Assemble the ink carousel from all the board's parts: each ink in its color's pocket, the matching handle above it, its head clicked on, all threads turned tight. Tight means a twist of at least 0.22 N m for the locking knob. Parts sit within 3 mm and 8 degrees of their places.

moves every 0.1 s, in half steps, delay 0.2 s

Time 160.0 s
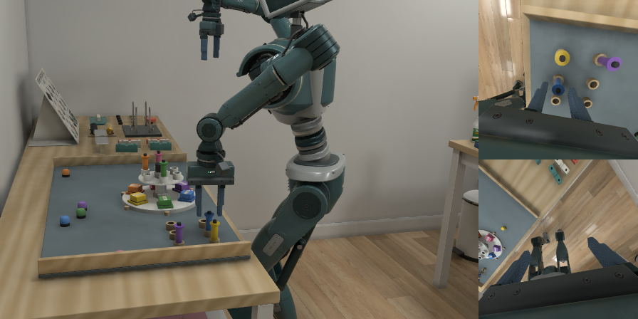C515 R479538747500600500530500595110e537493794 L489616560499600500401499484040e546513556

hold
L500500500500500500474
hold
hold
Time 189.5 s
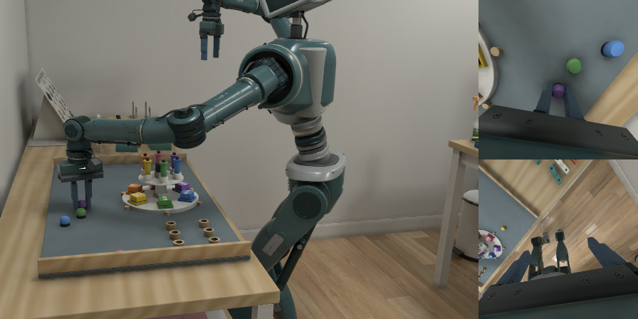C515 R479538747500600500530500595110e537493794 L401625594499600500413499451023e474564575

L528434515
L543428524
L560428531
L568434538
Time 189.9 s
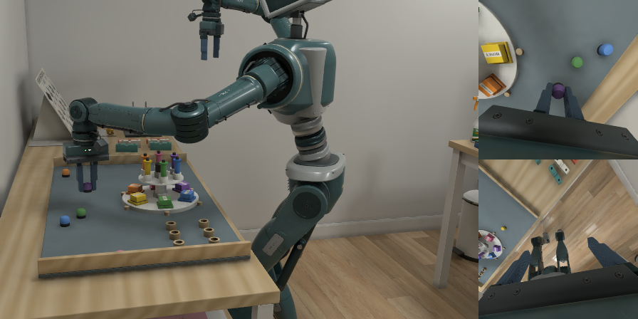C515 R479538747500600500530500595110e537493794 L405613597499600500413499451023e476561571

L576444542
L582450545
L583456547
L585462547
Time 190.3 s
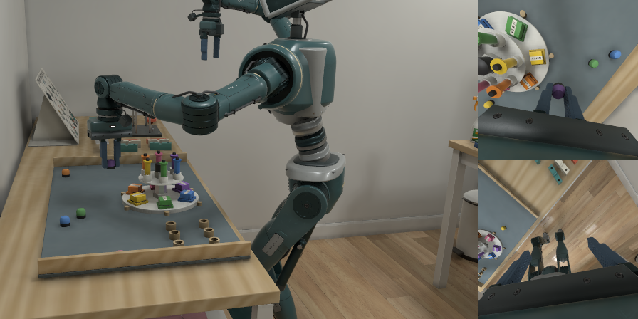C515 R479538747500600500530500595110e536493794 L423597607499600500413499451023e484552563

L587464548
L587468550
L589472550
L587478550
